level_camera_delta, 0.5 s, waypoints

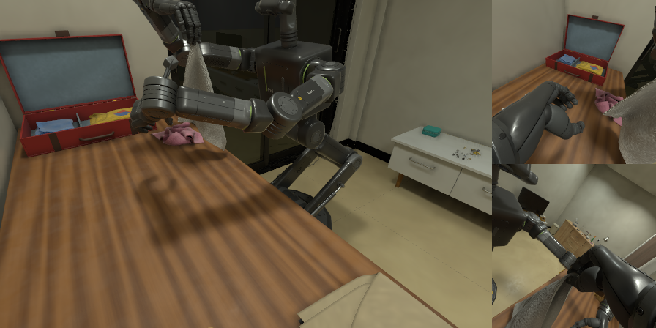R -152 84 874, 37 91 -18, 81 -41 -42, 0, tips 17 40 125, 22 54 126, 3 48 126, -13 47 121, -28 49 109. L -247 284 733, 16 70 70, 96 6 -28, 36, tips 15 -21 124, 21 -72 125, 4 -72 125, -12 -73 122, -27 -75 109. Base. Camera 471, 0 51 86, 100 0 0

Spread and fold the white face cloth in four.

R500500500t500517493i499491497m501495497r500500500l500500500 L505502513502501497499t500500500i500500500m500500500r500500500l500500500 B500500500
